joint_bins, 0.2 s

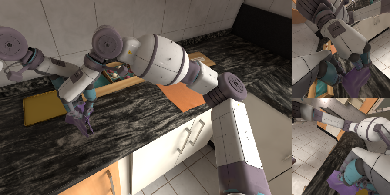R joints 133 40 -70 105 -62 78 156, 629 -16 225, 0 1 -100, -7 100 1, 0, tips 22 49 152, 25 68 153, 9 56 78. L joints 134 34 -73 93 113 -78 -24, 722 -6 225, 1 1 -100, -7 100 1, 0, tips 16 -52 152, 33 -62 155, 9 -55 79. Torso joints 304. Base. Camera 226 -8 662, 61 -38 -70, -47 -88 7

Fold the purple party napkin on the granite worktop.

126 134 129 134 129 128 128 0 128 128 128 128 128 128 128 128 128 127 127 128 133 126 131 134 1 128 128 128 128 128 128 128 128 128 128 128 128 128
